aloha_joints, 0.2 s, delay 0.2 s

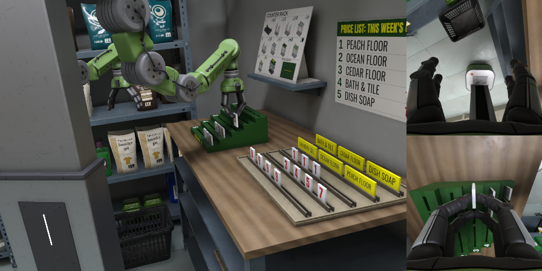R joints 30 14 33 67 115 153 -30, 499 -438 146, -2 0 -100, -43 90 1, 1, tips 18 -9 147, 18 8 147, -18 5 146, -18 -6 146. L joints -10 34 29 42 49 -133 148, 639 102 167, 0 0 -100, 0 -100 0, 126, tips 18 74 147, 18 -74 147, -18 -74 147, -18 74 147. Torso joints 794. Base. Camera -852 -596 503, 93 20 -31, 18 -98 -9
[-0.169, 0.591, 0.511, 0.731, 0.848, -2.314, 2.589, 1.00, 0.018, 0.074, 0.147, 0.018, -0.074, 0.147, -0.018, -0.074, 0.147, -0.018, 0.074, 0.147, 0.516, 0.252, 0.569, 1.168, 2.003, 2.673, -0.518, 0.01, 0.018, -0.009, 0.147, 0.018, 0.008, 0.147, -0.018, 0.005, 0.146, -0.018, -0.006, 0.146, 0.794, 0.000, 0.000, 0.000]

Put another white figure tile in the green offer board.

[-0.169, 0.588, 0.515, 0.733, 0.851, -2.318, 2.592, 1.00, 0.018, 0.074, 0.147, 0.018, -0.074, 0.147, -0.018, -0.074, 0.147, -0.018, 0.074, 0.147, 0.481, 0.324, 0.479, 1.165, 2.070, 2.599, -0.420, 0.00, 0.018, 0.003, 0.142, 0.018, -0.009, 0.139, -0.018, -0.010, 0.138, -0.018, 0.007, 0.139, 0.794, 0.000, 0.000, 0.000]
